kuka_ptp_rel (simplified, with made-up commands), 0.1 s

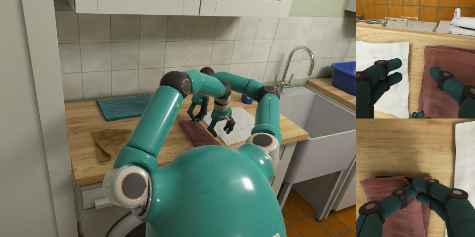R joints 113 74 -81 81 -73 86 -57, 583 -292 30, 1 11 -99, -2 -99 -11, 0, tips 0 -7 143, 12 3 143, -12 8 145. L joints 166 -2 -118 64 -22 50 159, 386 -304 73, 12 -27 -95, 5 96 -27, 40, tips 0 29 146, 12 -28 146, -12 -27 146. Torso joints 400. Camera -460 416 738, 75 -44 -49, -45 -89 10

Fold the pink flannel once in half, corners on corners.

R: PTP_REL {A1 -0.09, A2 0.17, A3 0.05, A4 -0.27, A5 0.01, A6 0.10, A7 -0.43}
L: GRIP(40.5)
